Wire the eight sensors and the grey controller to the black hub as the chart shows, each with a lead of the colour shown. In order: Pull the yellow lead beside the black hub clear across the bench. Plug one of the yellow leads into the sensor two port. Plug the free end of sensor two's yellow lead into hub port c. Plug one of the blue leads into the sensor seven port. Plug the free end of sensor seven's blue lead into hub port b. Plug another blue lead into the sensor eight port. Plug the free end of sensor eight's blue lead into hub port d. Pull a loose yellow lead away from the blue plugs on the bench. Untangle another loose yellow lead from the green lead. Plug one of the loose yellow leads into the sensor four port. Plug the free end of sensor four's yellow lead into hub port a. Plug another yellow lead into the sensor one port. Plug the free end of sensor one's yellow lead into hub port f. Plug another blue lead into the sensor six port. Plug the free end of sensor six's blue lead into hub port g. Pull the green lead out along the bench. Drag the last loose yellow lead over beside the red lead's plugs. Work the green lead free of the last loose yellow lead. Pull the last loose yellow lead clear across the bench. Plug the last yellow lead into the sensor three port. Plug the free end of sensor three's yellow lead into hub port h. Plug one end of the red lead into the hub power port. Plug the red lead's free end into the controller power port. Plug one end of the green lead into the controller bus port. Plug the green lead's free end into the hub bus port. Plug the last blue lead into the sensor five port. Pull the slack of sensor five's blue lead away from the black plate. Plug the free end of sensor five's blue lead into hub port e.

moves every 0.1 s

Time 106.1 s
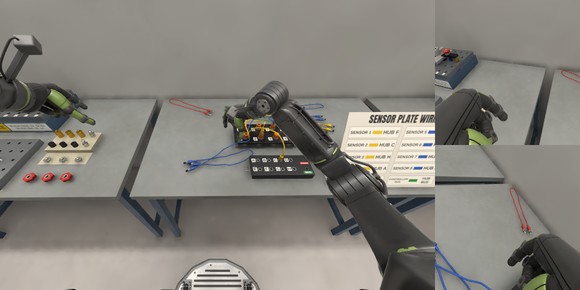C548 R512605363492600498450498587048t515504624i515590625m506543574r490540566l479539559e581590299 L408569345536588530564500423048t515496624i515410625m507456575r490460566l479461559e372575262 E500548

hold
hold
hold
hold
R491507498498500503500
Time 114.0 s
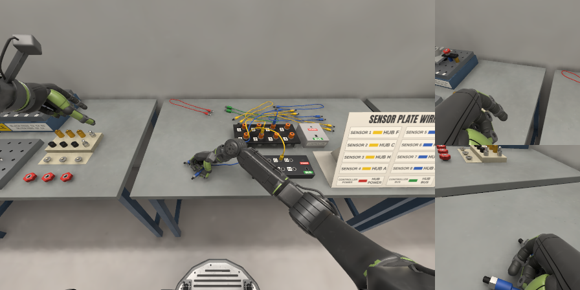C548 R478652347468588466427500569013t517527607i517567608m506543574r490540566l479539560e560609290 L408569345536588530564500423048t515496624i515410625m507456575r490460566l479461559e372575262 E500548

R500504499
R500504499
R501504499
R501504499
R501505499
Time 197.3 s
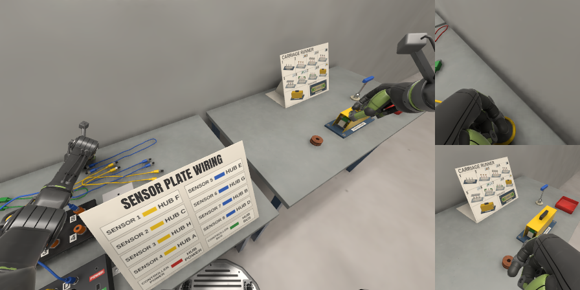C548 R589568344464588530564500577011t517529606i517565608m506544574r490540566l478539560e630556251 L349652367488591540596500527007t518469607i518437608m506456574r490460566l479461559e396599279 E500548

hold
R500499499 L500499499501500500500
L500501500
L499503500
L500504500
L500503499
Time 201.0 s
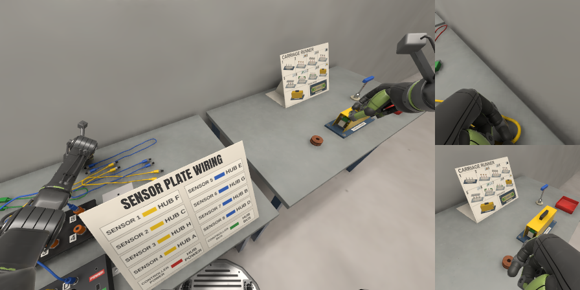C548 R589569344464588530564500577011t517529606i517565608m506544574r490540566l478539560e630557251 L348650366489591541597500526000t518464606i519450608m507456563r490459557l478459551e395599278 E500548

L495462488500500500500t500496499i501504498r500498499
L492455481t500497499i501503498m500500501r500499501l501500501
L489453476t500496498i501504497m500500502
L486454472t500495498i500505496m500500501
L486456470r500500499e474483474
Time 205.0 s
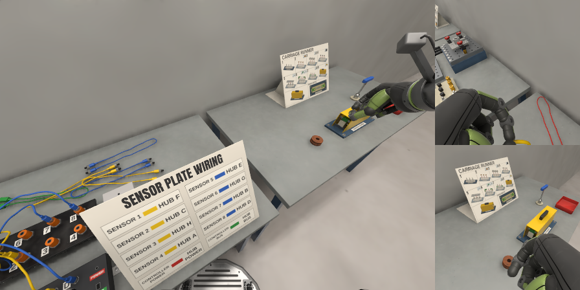C548 R589568344464588530564500577011t517529606i517565608m506544574r490540566l478539560e631557252 L287561262490591541597500524000t519463607i523450608m507454562r490457556l478458551e367573239 E500548

L493498488t499494497
L497498493t499496498i498504497m500501501
Lm500501502r500501501l501500502
Lt499497498i498504497m500501503r500501502l501501502
Lr500501502l501501502
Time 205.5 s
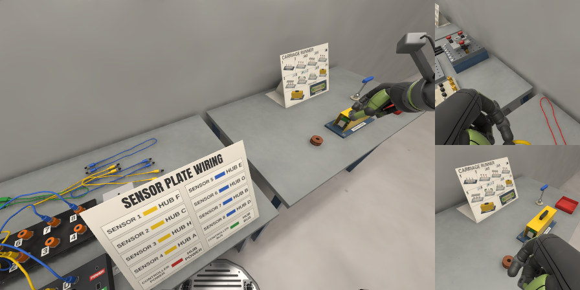C548 R589568344464588530564500577011t517529606i517565608m506544574r490540566l478539560e631557252 L286561259490591541597500525000t518463607i520450608m507456565r490458558l479459552e367572238 E500548

Lm500500502r500500502
Ll500500501
Lr500500501
L502498500
hold
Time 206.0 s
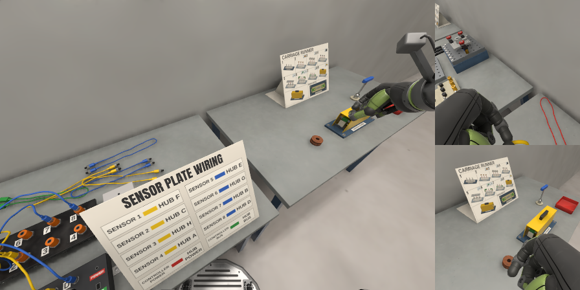C548 R589568344464588530564500577011t517529606i517565608m506544574r490540566l478539560e631557252 L286561259490591541597500525000t518464606i519450608m507456566r490458559l478459554e367572239 E500548

hold
hold
hold
hold
hold
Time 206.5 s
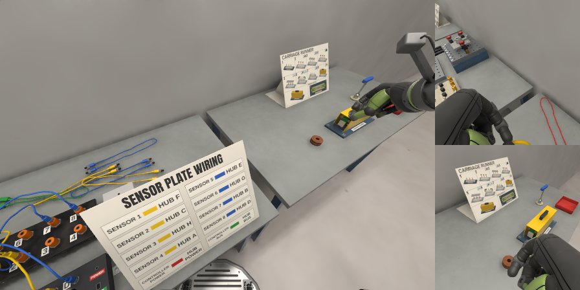C548 R589568344464588530564500577011t517529606i517565608m506544574r490540566l478539560e631557252 L286561259490591541597500525000t518464606i519450608m507456566r490458559l478459554e367572239 E500548

hold
hold
hold
L503509500
L505521501500499501500
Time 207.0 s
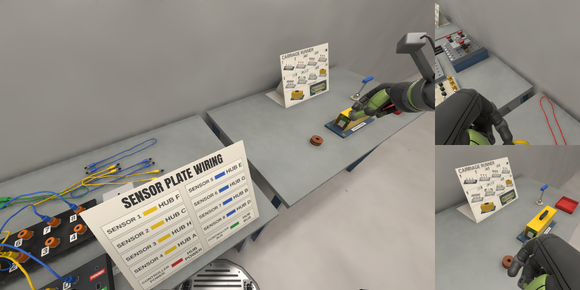C548 R589568344464588530564500577011t517529606i517565608m506544574r490540566l478539560e631557252 L286564259490591541597500525000t518464606i519450608m507456566r490458559l478459554e367573239 E500548

L504535503
L504543507e514534498
L506546514e516534498
L509544521
L512541526
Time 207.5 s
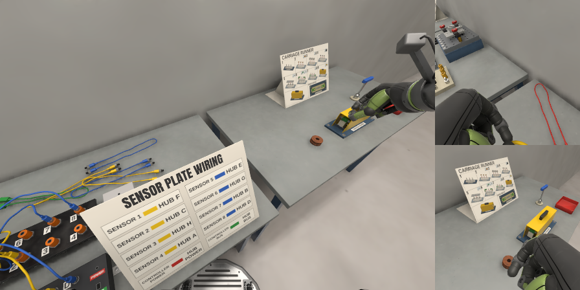C548 R589568344464588530564500577011t517529606i517565608m506544574r490540566l478539560e631557252 L290588267489591541597500526000t518464606i519450608m507456566r490458559l478459554e375591239 E500548

L513539529
L513538531
L513538531
L513538530
L513538530
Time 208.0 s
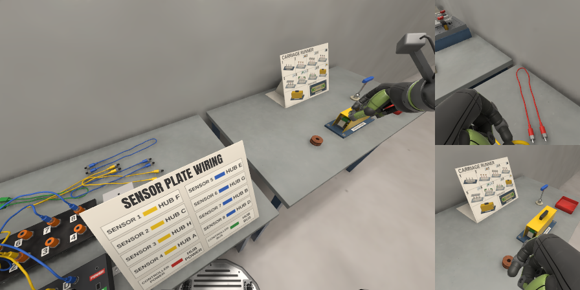C548 R589568344464588530564500577011t517529606i517565608m506544574r490540566l478539560e631557252 L296609284489591541597500526000t518464606i519450608m507456566r490458559l478459554e385604243 E500548

L512539529
L512539529e516514507
L512539529e515512507
L512540528
L512540528
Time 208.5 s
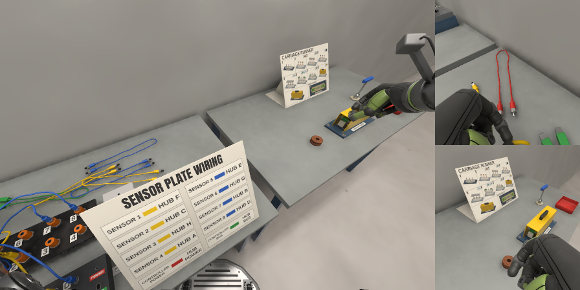C548 R589569344464588530564500577011t517529606i517565608m506544574r490540566l478539560e631557252 L303632300489591541597500526000t518464606i519450608m507456566r490458559l478459554e394612248 E500548

L512539529
L513538530
L513536529
L510529524
L507520517
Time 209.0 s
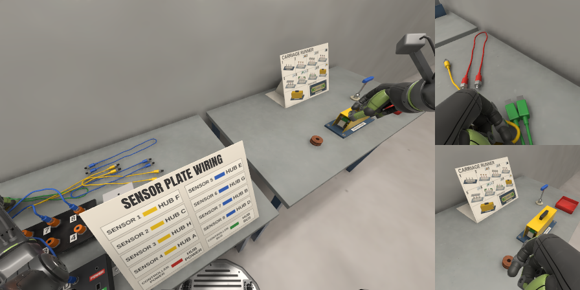C548 R589569344464588530564500577011t517529606i517565608m506544574r490540566l478539560e630557252 L309651315489591541597500526000t518464606i519450608m507456566r490458559l478459554e400615256 E500548

L504510508
L502502502
hold
hold
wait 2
L499499498
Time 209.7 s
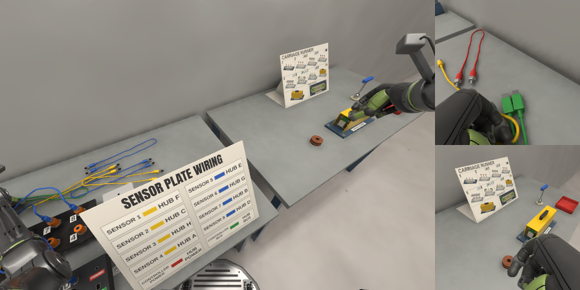C548 R589569344464588530564500577011t517529606i517565608m506544574r490540566l478539560e630557252 L309653316489591541597500526000t518464606i519450608m507456566r490458559l478459554e401615258 E500548

hold
hold
L499499499
hold
hold
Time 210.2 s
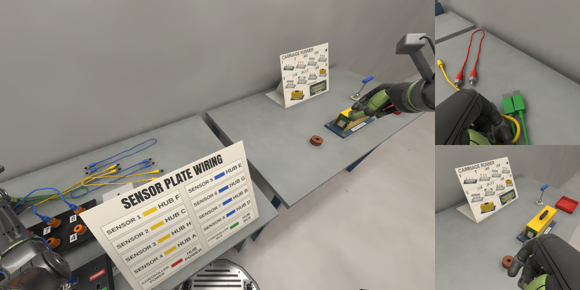C548 R589569344464588530564500577011t517529606i517565608m506544574r490540566l478539560e630557252 L309653316489591541597500526000t518464606i519450608m507456566r490458559l478459554e400615258 E500548

Lm500500501
Lt500501504i499498503m500500502r500501501l501500501
Lt499515513i497481513m500499503r500500502l501501504
Lt498527516i495464516m499501507r500499504l500501503
Lt498528512i497469510r500499504l500500503
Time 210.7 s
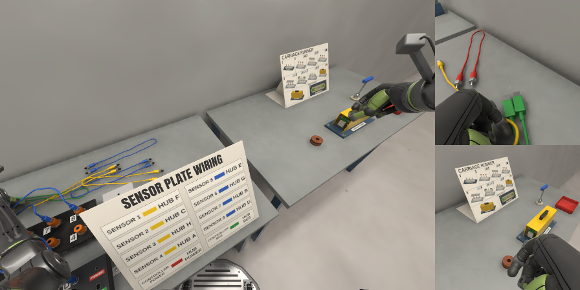C548 R589569344464588530564500577011t517529606i517565608m506544574r490540566l478539560e630557252 L308652316488590541597501526015t517475618i517435620m507456570r490458562l479460557e400615258 E500548

Lt497526505i498470504r500500502l500500502
Lt496520501i499479500m500500501r500501501
Lt494517500i500487499r500501501l500500501
Li501500500l500500501
Lt492508499i500506501r500501501
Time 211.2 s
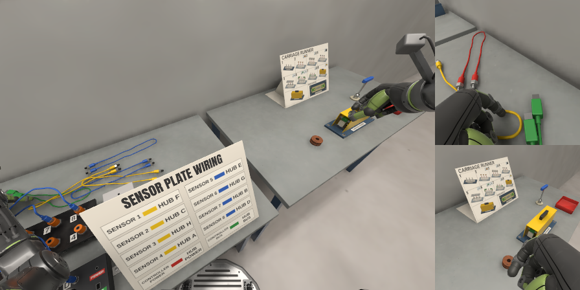C548 R589569344464588530564500577011t517529606i517565608m506544574r490540566l478539560e630557252 L308651316489590542596500526057t519502624i515403624m506457574r490459565l478460559e400615258 E500548

Lt491504499i500507501r500501501l501501501
Lt495500500i500508501
Lt497491501i500511501m500500499r500500499l500500499
Lt498486502i500514501m500500497r500500497l500500497
Lt498485501i500513500l501500497
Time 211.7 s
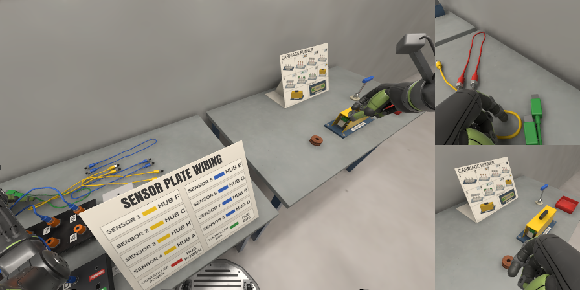C548 R589569344464588530564500577011t517529606i517565608m506544574r490540566l478539560e630557252 L308650316488590542596501526052t517502625i515413625m506457573r490460564l479461558e400615258 E500548

Lm500500497r500500497l501499497
Lm500500497r500500497
Lt497491500i500503498m500500497l500500498
Lt497491500m500500497r500500497l500500498
Li500502497m500500497l500500498
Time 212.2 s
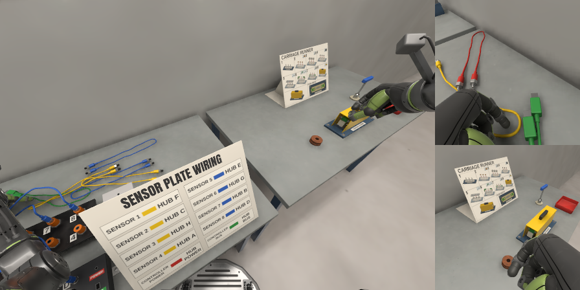C548 R589569344464588530564500577011t517529606i517565608m506544574r490540566l478539560e630557252 L308650317489590542597500526041t518496625i516423624m506457568r490460560l479460554e399615258 E500548

L501503498t497499498i500495490m500500506r500500506l500501505
L502490494t498493491i501500485l500501506
L502475491499501501500t498491483i501502488
L503462493500505501500t500492484i501507494
L506465495500509500500t500491490i501509498m500500501
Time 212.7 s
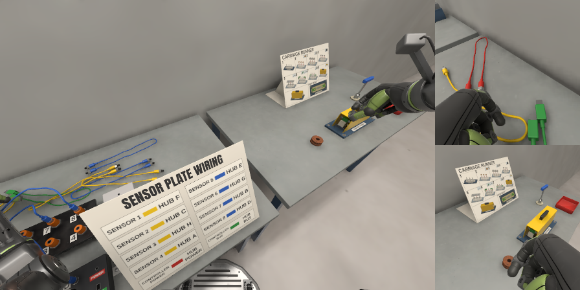C548 R589569344464588530564500577011t517529606i517565608m506544574r490540566l478539560e631557251 L310641314490590541597500523028t517485610i517426608m506457574r490460566l479461560e400615255 E500548

L509483495499514500500t500490497i501511500
L510500496499518499500t501488499i500505500
L510505496500519499500i500504500e495502476
L510505495501519500500t500494500e495501476
L510505495500519500500t499502500
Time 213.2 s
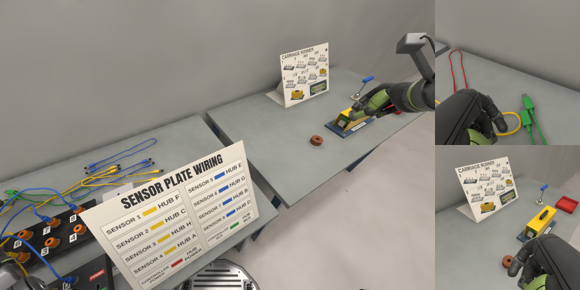C548 R589568344464588530564500577011t517529606i517565608m506544574r490540566l478539560e631557252 L316639312503591541600500491009t517471607i518436608m506457574r490460566l479461560e398616245 E500548

L510505495500518499500t500503499i501505499m500500498r500500499l500500499
L510506495500518499500t501498500i500501500m500499500r499500500l501500500
L509505496500517500500t500499500i500501500
L507503497500514500500t500499500i499499500m500500501r500500501
L505502498500509499500t500500499i500501499
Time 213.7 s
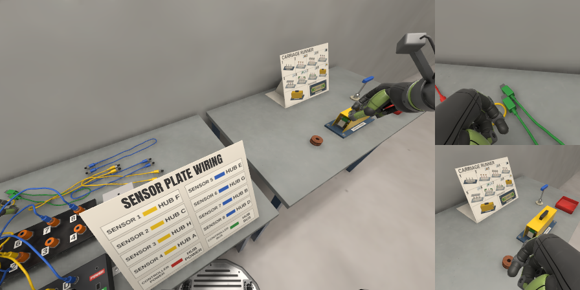C548 R589568344464588530564500577011t517529606i517565608m506544574r490540566l478539560e630557252 L321642310516591538592500460009t517471606i518438608m506456574r490460566l479461560e395614237 E500548

Lt500498500i500499500
L501500499500501500500t500499500i500501500
Lt501497499i501504499m500500498r500500498l500500498
Lt500499500i500500501m500500501r499500500l499500500
Li500498501m500500501r500500501
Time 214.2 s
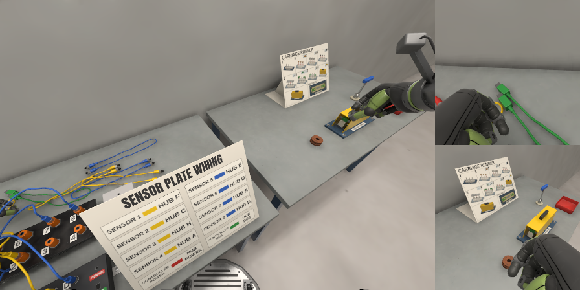C548 R589568344464588530564500577011t517529606i517565608m506544574r490540566l478539560e630557252 L322642309518591537590499457005t518468606i518440607m506457573r490460565l479461559e395614237 E500548

Lr500500501l500500501
L501499500
hold
hold
L500499500
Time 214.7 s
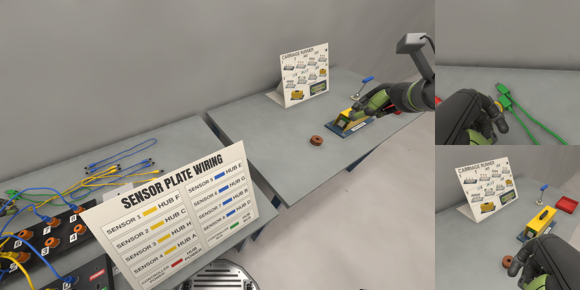C548 R589568344464588530564500577011t517529606i517565608m506544574r490540566l478539560e630557252 L322642310518591537590499457007t517469606i518437608m506457574r490460566l478461560e395614237 E500548

hold
hold
hold
hold
hold
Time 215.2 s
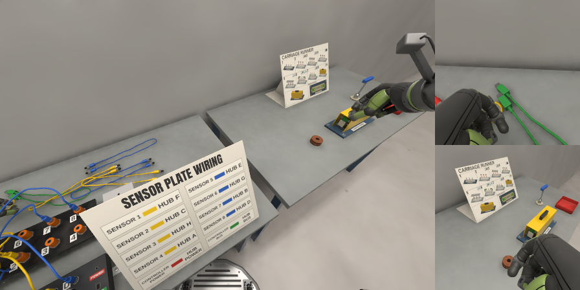C548 R589568344464588530564500577011t517529606i517565608m506544574r490540566l478539560e631557252 L322642310518591537590499457007t517469606i518437608m506457574r490460566l478461560e395614237 E500548

hold
hold
hold
hold
hold
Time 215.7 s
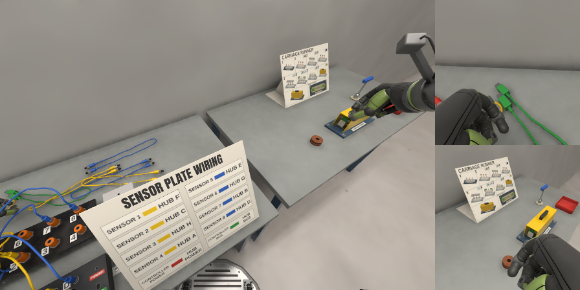C548 R589568344464588530564500577011t517529606i517565608m506544574r490540566l478539560e631557252 L322642310518591537590499457007t517469606i518437608m506457574r490460566l478461560e395614237 E500548

hold
hold
hold
hold
hold
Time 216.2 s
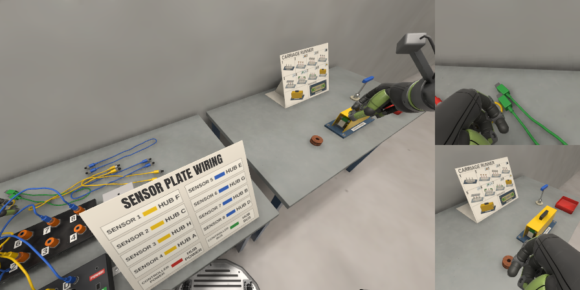C548 R589568344464588530564500577011t517529606i517565608m506544574r490540566l478539560e631557252 L322642310518591537590499457007t517469606i518437608m506457574r490460566l478461560e395614237 E500548

hold
hold
hold
L505505503
L509512507501500500500
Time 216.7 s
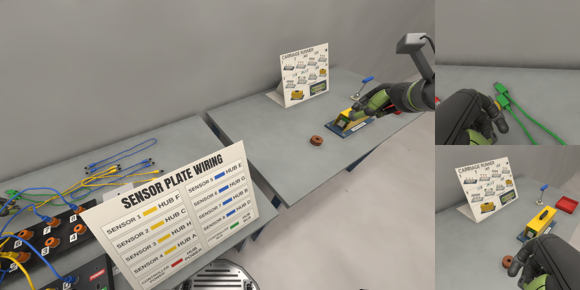C548 R589568344464588530564500577011t517529606i517565608m506544574r490540566l478539560e631557252 L323644311518591537590499457007t517469606i518437608m506457574r490460566l478461560e395614237 E500548

L512518509
L512519509501499500500
L509515507
L504509505
L501504502
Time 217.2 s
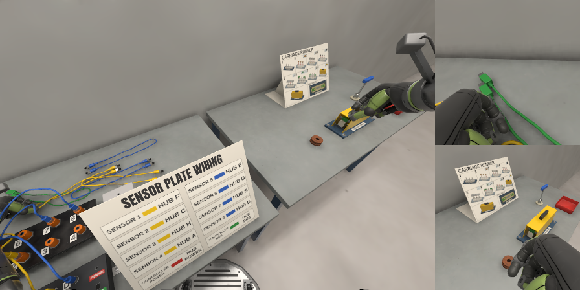C548 R589568344464588530564500577011t517529606i517565608m506544574r490540566l478539560e630557252 L327652315518591538591500458007t517469606i518437608m506457574r490460566l478461560e399618239 E500548

hold
hold
hold
hold
hold
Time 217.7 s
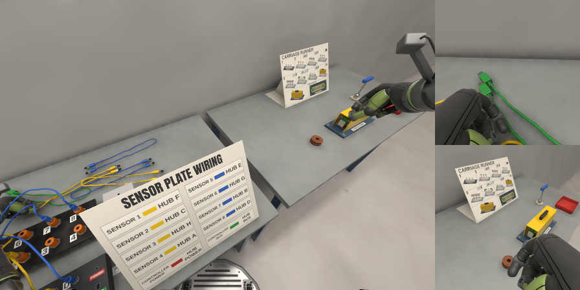C548 R589568344464588530564500577011t517529606i517565608m506544574r490540566l478539560e630557252 L327652315518591538591500458007t517469606i518437608m506457574r490460566l478461560e400618239 E500548

L500501499
L500504498
L500505498
L499504499500500501500
L499504500
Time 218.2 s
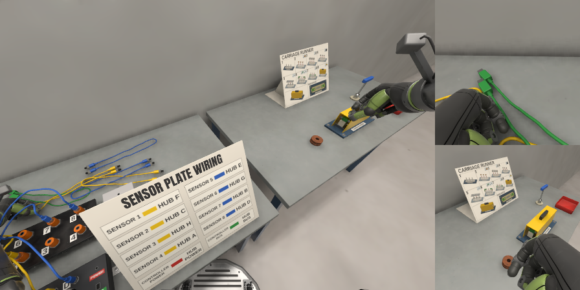C548 R589568344464588530564500577011t517529606i517565608m506544574r490540566l478539560e630557252 L327654314517591538591501458007t517469606i518437608m506457574r490460566l478461560e400618239 E500548

L500504500
L500505499
L500500500
hold
hold
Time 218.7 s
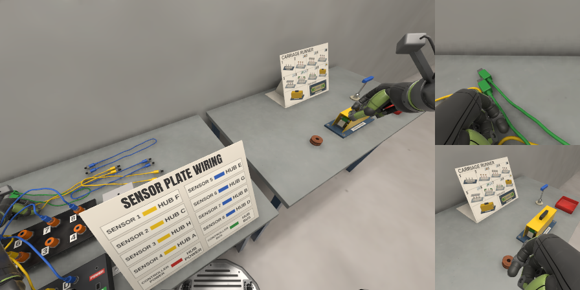C548 R589568344464588530564500577011t517529606i517565608m506544574r490540566l478539560e630557252 L327654315517591538591501458007t518469606i518437608m506457574r490460566l478461560e400618239 E500548

hold
Lt500500501
hold
hold
L500500499t500495500i500505500
hold
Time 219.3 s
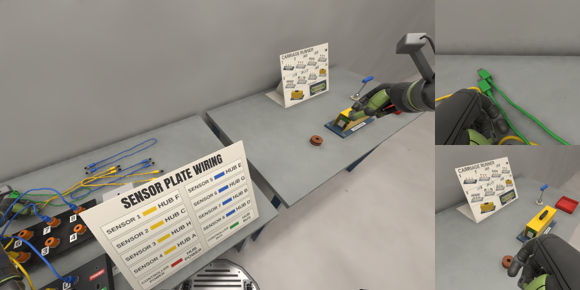C548 R589568344464588530564500577011t517529606i517565608m506544574r490540566l478539560e630557252 L327654314517591538591500458003t518466607i518439608m506457574r490460566l478461560e400618239 E500548

Li501506500
Li501506500
Li501506499
L500501500t499503500i500506499
Li501506499
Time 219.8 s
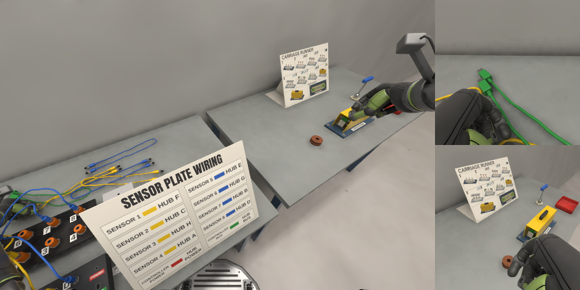C548 R589568344464588530564500577011t517529606i517565608m506544574r490540566l478539560e630557252 L327654314517591538591501458000t518466607i519446609m506457574r490460566l478461560e400618239 E500548

Lt500503500i501505499
Li501505498
Lt500497499i500502498
Lt500494498i500504497m500500498r500500498l501499498
L500501500t501492497i501505496m500500497r500500497
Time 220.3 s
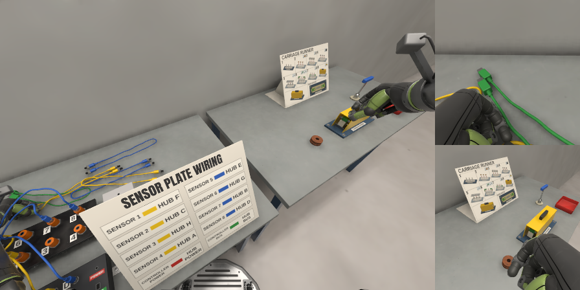C548 R589568344464588530564500577011t517529606i517565608m506544574r490540566l478539560e630557252 L327655314517591538591500458000t518465606i519450607m506457573r490460565l479461559e400618239 E500548

Lt500495498i501504498m500500497r500500497l501500497
Lt500496499m500500497r500500497l500500497
Lm500500497r500500497
Lt500495498i500505497m500500497r500500497l500500498
Lt500494498m500500497r500500497l501499498
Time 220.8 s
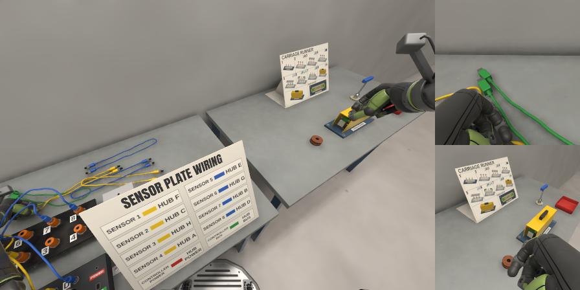C548 R589568344464588530564500577011t517529606i517565608m506544574r490540566l478539560e630557252 L327655314517591538591501458000t518464606i519450607m506457568r490460560l479460555e400618239 E500548

Lt500493497i501506496m500500497l501499498
Lm500500497r500499497l500499498
L500498500m500500497l500500498
L500492500500501499500m500499498l500499498
L502480502t500494498i499505497m500499498r500499499
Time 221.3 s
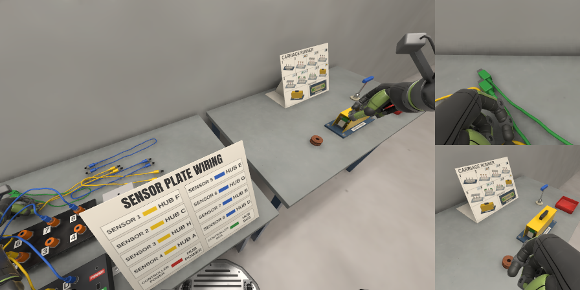C548 R589568344464588530564500577011t517529606i517565608m506544574r490540566l478539560e631557252 L328653314519591538590499457000t519464606i522450607m506456564r490459557l479459551e400618239 E500548

L505466504501500500500t499496499i498503498m500499499
L511457506t499497499m500500501r499499500l500500501
L517453509t499496498m500500502r499499501
L521453512i500505497
L523455514t500495498
